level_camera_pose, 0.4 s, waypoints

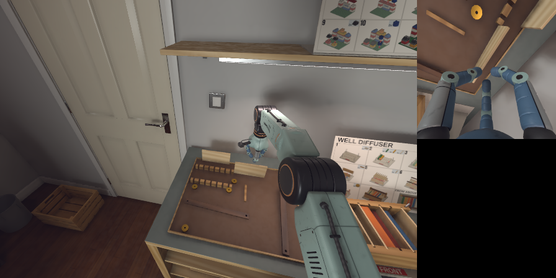R 229 571 606, 3 100 9, 20 -9 98, 19, tips 0 -18 146, 15 9 147, -15 9 146. Base. Camera 1573, 0 60 80, 100 0 0
R557643402503600509520491598019t500500500i500500500m500500500 B500500500

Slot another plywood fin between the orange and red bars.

R556645403502599510522490597019
